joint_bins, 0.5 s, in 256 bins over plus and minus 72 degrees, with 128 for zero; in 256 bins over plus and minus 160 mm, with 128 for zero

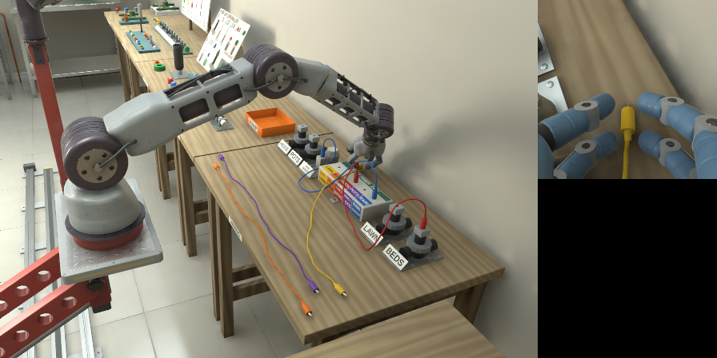R joints 0 66 58 46 49 -5, 1059 140 890, 25 54 -80, 92 -40 1, 18, tips 18 -17 147, 18 16 147, -18 17 147, -18 -16 146. Torso joints 455. Base. Camera 240 -952 1602, 35 78 -51, 92 -40 2

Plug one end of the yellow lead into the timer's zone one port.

128 129 127 128 128 128 4 128 135 128 128 121 128 128 121 128 128 133 128 128 128 128 128
